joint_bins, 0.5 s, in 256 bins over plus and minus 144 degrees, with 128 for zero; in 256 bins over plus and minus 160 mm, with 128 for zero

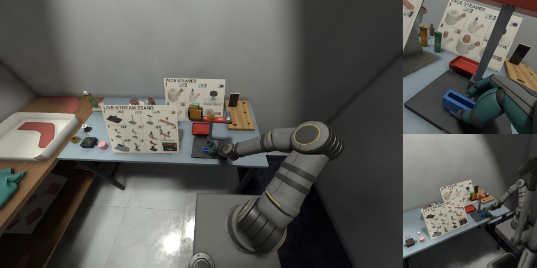R joints 44 47 50 134 10 -24 -15, 445 127 853, 1 46 -89, 100 -5 -1, 18, tips 13 23 105, 20 53 106, 6 53 105. Torso joints 578. Base. Head 2 52. Camera 15 162 1544, 62 2 -78, 4 -100 0

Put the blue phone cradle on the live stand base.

129 125 130 129 129 130 129 97 128 121 129 129 136 129 128 133 129 128 128 128 128 128 128
